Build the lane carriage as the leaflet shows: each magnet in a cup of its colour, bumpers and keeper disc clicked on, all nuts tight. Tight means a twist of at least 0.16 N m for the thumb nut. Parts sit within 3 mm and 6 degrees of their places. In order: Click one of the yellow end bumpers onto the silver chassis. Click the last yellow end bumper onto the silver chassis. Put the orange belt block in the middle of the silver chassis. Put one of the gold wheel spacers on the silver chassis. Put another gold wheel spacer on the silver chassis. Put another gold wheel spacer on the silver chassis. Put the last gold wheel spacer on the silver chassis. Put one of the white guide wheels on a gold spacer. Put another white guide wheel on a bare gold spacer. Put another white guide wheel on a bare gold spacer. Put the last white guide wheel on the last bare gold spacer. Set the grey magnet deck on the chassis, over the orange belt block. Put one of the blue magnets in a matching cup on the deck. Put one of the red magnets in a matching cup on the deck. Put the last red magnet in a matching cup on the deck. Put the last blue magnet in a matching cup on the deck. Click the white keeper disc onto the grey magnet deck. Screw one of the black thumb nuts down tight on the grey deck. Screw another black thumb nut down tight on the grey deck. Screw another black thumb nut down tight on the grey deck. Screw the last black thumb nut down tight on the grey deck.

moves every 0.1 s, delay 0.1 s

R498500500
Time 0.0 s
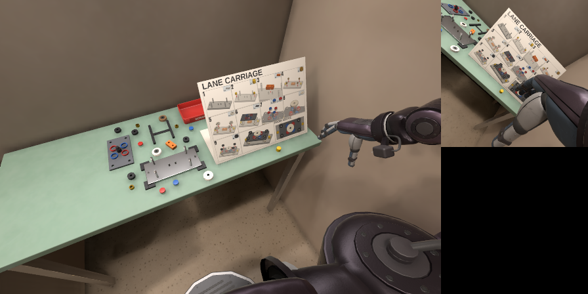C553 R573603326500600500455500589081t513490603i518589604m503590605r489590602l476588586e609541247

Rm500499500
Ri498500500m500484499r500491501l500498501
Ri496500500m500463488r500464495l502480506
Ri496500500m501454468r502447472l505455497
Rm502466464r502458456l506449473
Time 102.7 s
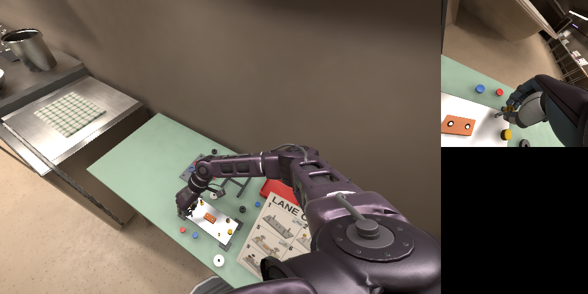C553 R471675312500600500420500440009t513527605i520548605m506549605r491534550l482534545e545602311

R499505499
R500506499
R499506499
R499506499
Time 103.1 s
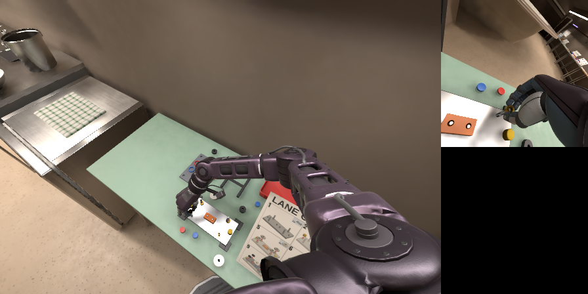C553 R471677312500600500420500440009t513527605i520548605m506549605r491534550l482534545e544603310

R499505500
R500505500
R500505499
R499506499
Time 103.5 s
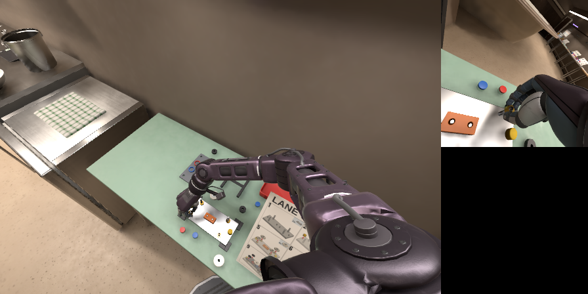C553 R472679312500600500420500440009t513527605i520548605m506549605r491534550l482534545e543604309

R499506499
R499506499
R500506499
R499505499
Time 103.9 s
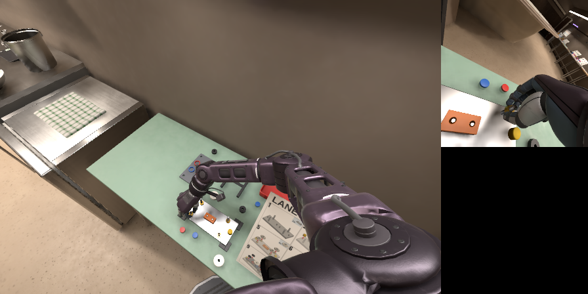C553 R472682312500600500420500440009t513527605i520548605m506549605r491534550l482534545e542605308

R499505499
R499506499
R499506499
R500505499
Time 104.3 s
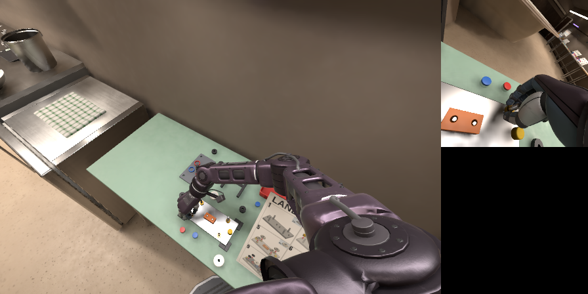C553 R471684312500600500420500440009t513527605i520548605m506549605r491534550l482534545e541606307

R500505499
R499506499
R499505499
hold
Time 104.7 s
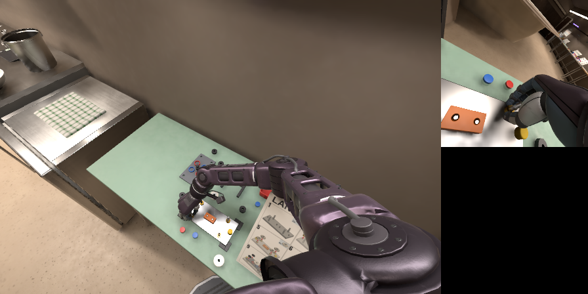C553 R471686312500600500420500440009t513527605i520548605m506549605r491534550l482534545e540607307

R499500499
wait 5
R500500499500499500500t502506498i499497499m500499500
Rt501502500i500499500
R499499499500499500500t500499500i500501500m500501500
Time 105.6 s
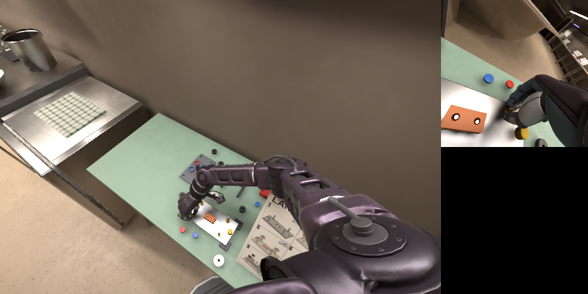C553 R471686312500600500420500439009t513527605i520548605m506549605r491534550l482534545e540607306

Rt500497500i500503500m500503500
R499497500t500495500i500505500m500505500
R500494500t500491500i500510500m500510500r500500502l500500501
R500487499t500495500m500508500r500499503l501499502
